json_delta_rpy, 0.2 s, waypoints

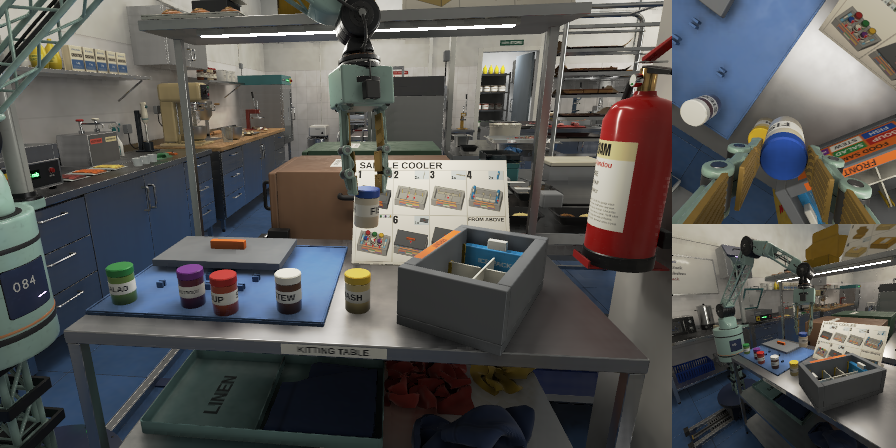R 940 74 1122, 7 -19 -98, 88 47 -2, 53. Base. Camera 988 -861 1302, -12 95 -28, 99 12 -2

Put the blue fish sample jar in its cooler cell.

{"arm": {"position": {"x": 56.0, "y": 11.8, "z": -1.7}, "rotation": {"roll": 0.2, "pitch": -1.5, "yaw": 9.0}, "grip": 0.25}}
